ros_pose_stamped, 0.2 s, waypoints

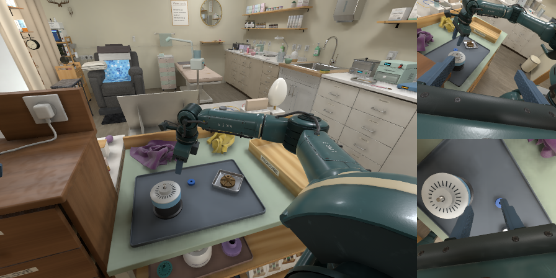R 549 -328 937, 24 9 -97, 63 -77 9, 50. L 424 52 1173, -10 -93 -35, -99 7 10, 110. Base. Camera 97 -60 1355, 64 -57 -51, -66 -75 0
right_pose: {position: {x: 0.5493, y: -0.3281, z: 0.9371}, orientation: {x: 0.931, y: 0.341, z: 0.130, w: 0.000}}
right_gripper: {position: 0.0499}
left_pose: {position: {x: 0.4238, y: 0.0517, z: 1.1728}, orientation: {x: 0.582, y: -0.579, z: 0.359, w: 0.445}}
left_gripper: {position: 0.1100}
base: {forward: 0.0000, left: 0.0000, turn_left: 0.000}

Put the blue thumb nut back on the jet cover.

right_pose: {position: {x: 0.5540, y: -0.3447, z: 0.9223}, orientation: {x: 0.907, y: 0.411, z: 0.095, w: 0.000}}
left_pose: {position: {x: 0.4240, y: 0.0519, z: 1.1726}, orientation: {x: 0.582, y: -0.579, z: 0.359, w: 0.445}}
base: {forward: 0.0001, left: 0.0002, turn_left: 0.000}
